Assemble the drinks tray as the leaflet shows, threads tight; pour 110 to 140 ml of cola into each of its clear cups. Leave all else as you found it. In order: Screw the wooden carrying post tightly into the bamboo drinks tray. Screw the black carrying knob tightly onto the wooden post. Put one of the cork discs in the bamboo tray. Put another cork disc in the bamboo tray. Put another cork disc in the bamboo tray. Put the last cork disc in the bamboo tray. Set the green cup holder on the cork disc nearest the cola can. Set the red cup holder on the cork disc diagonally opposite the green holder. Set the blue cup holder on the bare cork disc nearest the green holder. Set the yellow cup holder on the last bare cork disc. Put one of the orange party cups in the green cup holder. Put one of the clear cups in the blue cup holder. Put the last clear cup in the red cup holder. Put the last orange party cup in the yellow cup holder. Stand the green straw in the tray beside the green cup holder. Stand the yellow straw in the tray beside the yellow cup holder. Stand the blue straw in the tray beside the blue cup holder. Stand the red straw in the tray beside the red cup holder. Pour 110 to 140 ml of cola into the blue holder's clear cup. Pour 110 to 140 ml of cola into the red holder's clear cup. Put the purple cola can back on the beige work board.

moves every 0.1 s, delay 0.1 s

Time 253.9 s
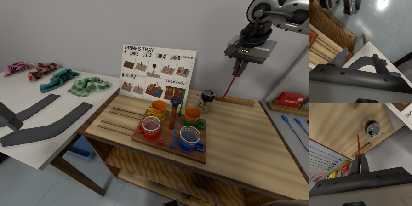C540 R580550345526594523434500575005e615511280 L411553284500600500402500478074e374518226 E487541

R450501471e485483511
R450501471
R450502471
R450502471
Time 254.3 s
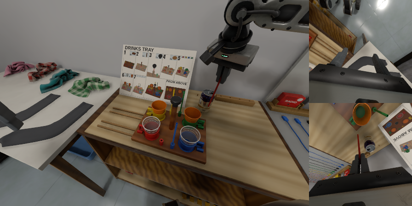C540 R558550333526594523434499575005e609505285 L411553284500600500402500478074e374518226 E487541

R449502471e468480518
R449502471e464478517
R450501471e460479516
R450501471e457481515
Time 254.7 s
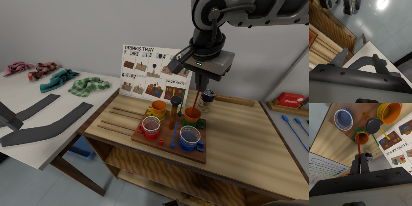C540 R537550320526594523434500575005e595496292 L411553284500600500402500478074e374518226 E487541

R451503472e454485514
R453506473e454488511
R463516479e460495510
R474525485e470502510
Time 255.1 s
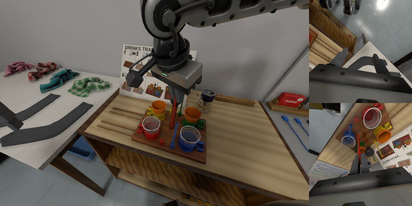C540 R517552309526594523434500575005e576489298 L411553284500600500402500478074e374518226 E487541

R487525492
R495518497
R499510499
hold
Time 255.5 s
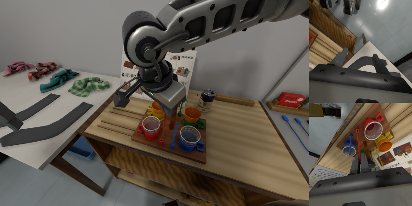C540 R512561306526594523434500576005e567491302 L411552284500600500402500478074e374518226 E487541

hold
hold
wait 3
R498505499
R496511497
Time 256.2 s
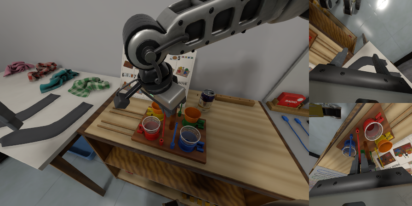C540 R511561306525594523434499576005e567491302 L411552284500600500402500478074e374518226 E487541

R497512497
R499510499
R500507500
hold
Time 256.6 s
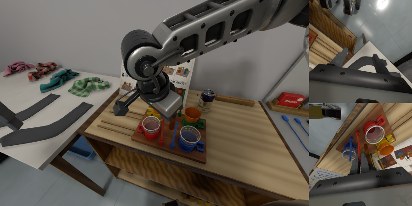C540 R510566305526594523434500575005e564493303 L411552284500600500402500478074e374518226 E487541

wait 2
R499500501
hold
R500502501
R500503500
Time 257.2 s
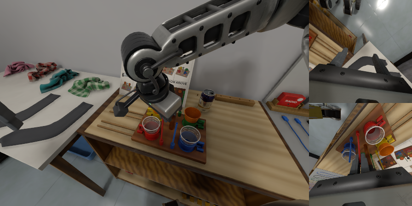C540 R510567305526594523434500575005e564493304 L411552284500600500402500478074e374518226 E487541

R500503500
R500503500
hold
R500501500
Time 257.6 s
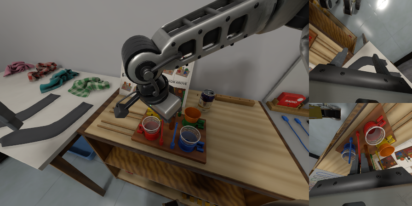C540 R510568305526594523434500575005e564494304 L411552284500600500402500478074e374518226 E487541

hold
hold
R500505500
R500511500
R500513500
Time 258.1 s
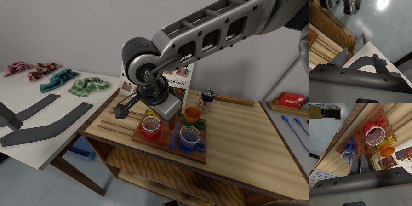C540 R510569305526594523434500575005e563494304 L411552284500600500402500478074e374518226 E487541

R500512500500500500511
R500507500
hold
hold
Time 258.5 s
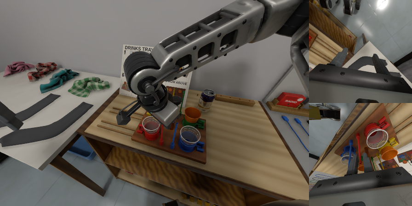C540 R510574305526594523434500576016e562496306 L411552284500600500402500478074e374518226 E487541

hold
hold
R500492500
R500483500500500500540
